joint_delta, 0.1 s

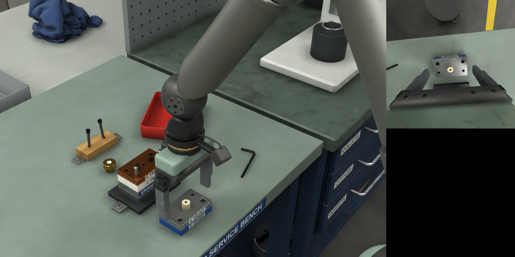R joints 15 28 20 122 -17 33 18, 460 15 53, 0 0 -100, 1 100 0, 108. Torso joints 572. Camera -35 583 741, 53 -63 -58, -77 -64 0

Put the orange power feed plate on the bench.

R533460539473522569420495
